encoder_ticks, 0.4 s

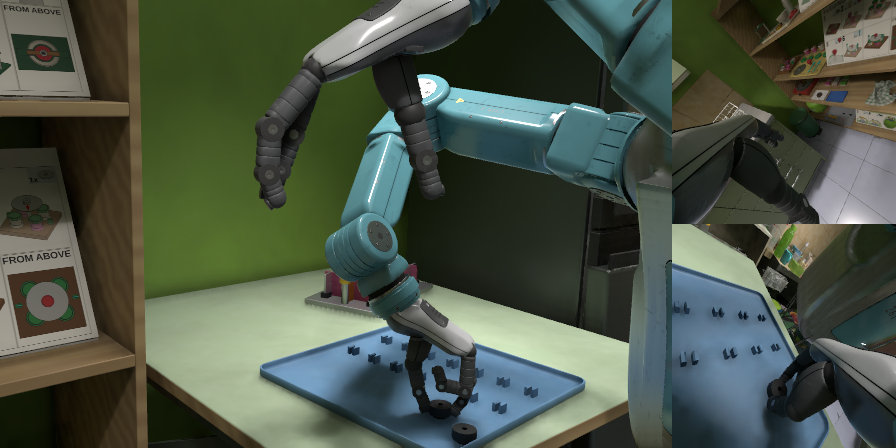R joints -54 119 38 120 124 -65 -113, 318 -278 21, 0 0 -100, -85 53 0, 10, tips 15 30 124, 15 66 125, 6 44 73. L joints 110 6 -57 90 56 -115 67, 542 5 337, -1 0 -100, -100 0 1, 96, tips 15 12 123, 21 -106 124, 4 -106 125. Torso joints 194. Base. Camera 708 470 400, -31 -93 -18, -95 31 3
1434,3403,2477,3412,3464,1305,762,10,15,30,124,15,66,125,6,44,73,3295,2120,1395,3076,2689,739,2813,96,15,12,123,21,-106,124,4,-106,125,194,0,0,2048

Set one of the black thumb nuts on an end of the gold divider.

1486,3383,2483,3434,3483,1263,781,0,16,43,121,17,53,122,6,43,68,3295,2120,1395,3077,2689,739,2814,96,15,12,123,21,-106,124,4,-106,125,194,0,0,2048
